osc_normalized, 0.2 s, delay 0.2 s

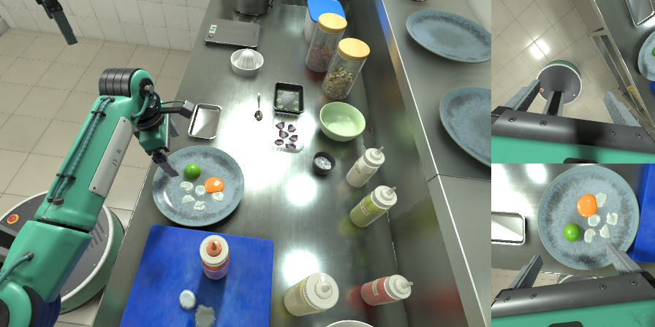R 560 -413 122, 20 -13 -97, -52 -86 1, 110. L 493 -91 305, 0 0 -100, 0 -100 0, 110. Camera 435 -794 672, 38 38 -84, 78 -62 7

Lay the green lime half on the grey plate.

[-0.030, 0.023, 0.051, 0.000, 0.000, 0.000, -1.00, 0.000, 0.000, 0.000, 0.000, 0.000, 0.000, -1.00]
